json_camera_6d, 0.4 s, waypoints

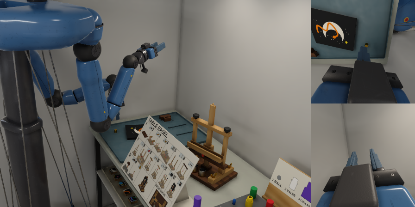R 20 -305 1702, 63 -48 61, 74 14 -66, 40. L -219 76 1873, 6 89 45, -98 13 -12, 0. Base. Camera 943, 3 -92 -40
{"right": {"position": [0.020, -0.305, 1.702], "rotation": [-0.233, -0.864, -0.446, 0.739, 0.140, -0.659], "gripper": 0.040}, "left": {"position": [-0.219, 0.076, 1.873], "rotation": [0.168, 0.440, -0.882, -0.984, 0.131, -0.122], "gripper": 0.000}, "base": [0.000, 0.000, 0.000]}

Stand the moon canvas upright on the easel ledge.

{"right": {"position": [0.028, -0.195, 1.768], "rotation": [-0.088, -0.996, -0.024, 0.787, -0.054, -0.614], "gripper": 0.000}, "left": {"position": [-0.193, 0.134, 1.905], "rotation": [0.163, 0.434, -0.886, -0.986, 0.038, -0.163], "gripper": 0.000}, "base": [0.000, 0.000, 0.000]}
